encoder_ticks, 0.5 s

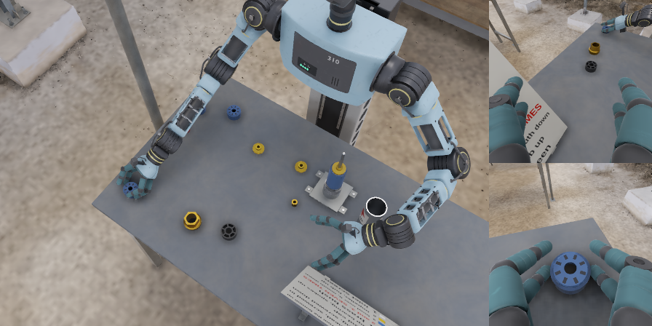R joints 17 23 -14 69 -10 -28 133, 654 -380 34, 84 -23 -50, -26 -97 0, 44, tips 19 -30 130, 19 31 131, -19 32 131, -19 -33 131. L joints 1 46 6 108 93 -66 40, 505 255 223, 48 -72 -50, -83 -56 0, 112, tips 19 66 131, 19 -66 131, -19 -66 131, -19 66 131. Torso joints 758. Base. Camera 917 352 1477, -35 -29 -89, -59 81 -3
2239,2312,1891,2835,1929,1728,3556,44,19,-30,130,19,31,131,-19,32,131,-19,-33,131,2056,2577,2122,3274,3106,1302,2502,112,19,66,131,19,-66,131,-19,-66,131,-19,66,131,758,0,0,2048

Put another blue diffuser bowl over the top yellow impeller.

2219,2362,1878,2940,2013,1666,3513,44,19,-31,131,19,30,130,-19,29,131,-19,-29,131,2056,2577,2122,3275,3106,1302,2502,112,19,66,131,19,-66,131,-19,-66,131,-19,66,131,758,0,0,2048
